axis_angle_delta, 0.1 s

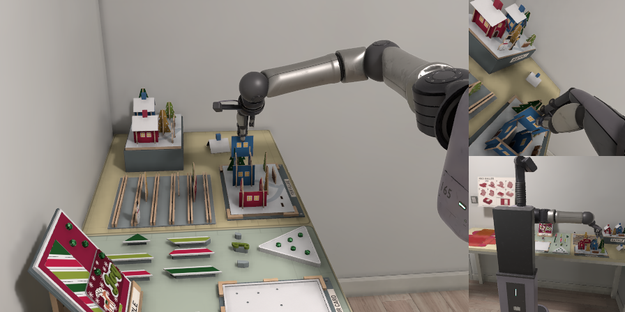R 364 -580 135, 3 -7 -100, -7 -100 6, 0, tips 12 33 105, 20 43 106, 5 44 106, -9 37 47. Base. Camera 511 542 614, -10 -90 -43, -99 11 1

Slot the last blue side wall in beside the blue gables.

position: 0.0 0.0 -0.6; gripper: 0.0; thumb: 0.3 1.5 -0.5; index: -0.1 -0.8 -0.3; middle: 0.0 -0.8 -0.4; ring: 0.0 0.0 0.0
base: 0.0 0.0 0.0
